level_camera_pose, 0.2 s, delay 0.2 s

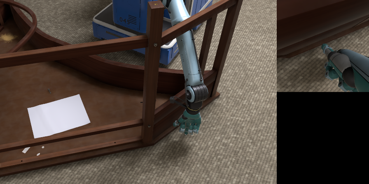R 228 1204 848, -21 71 -67, 21 71 68, 0, tips 66 124 88, 24 50 75, 7 181 122, -12 45 70, -28 44 65. Camera 1287, 2 72 69, 100 -2 0
R557801462479571433521571568000t500500500i500500500m500500500r500500500l500500500

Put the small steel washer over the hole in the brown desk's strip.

R561803467476574437528568568000m499502499l500499501
